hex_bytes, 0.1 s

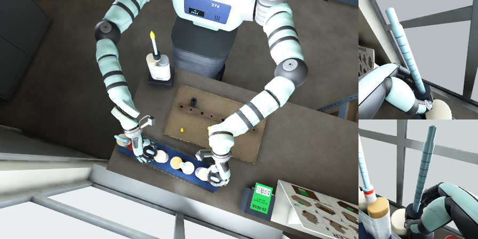R -105 816 42, 54 82 -18, -31 0 -95, 29, tips 13 18 104, 18 60 105, 3 60 105. L 123 816 -49, -36 88 -31, -65 0 76, 30, tips 13 -17 105, 18 -60 106, 3 -60 106. Base. Camera 1061, 0 98 21, 100 0 0

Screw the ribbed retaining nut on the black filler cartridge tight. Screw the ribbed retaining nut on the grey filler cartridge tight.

800800800800800800DC38007C680280182E802800800800800800800800800800B2A80180F801800816800800800800800800800
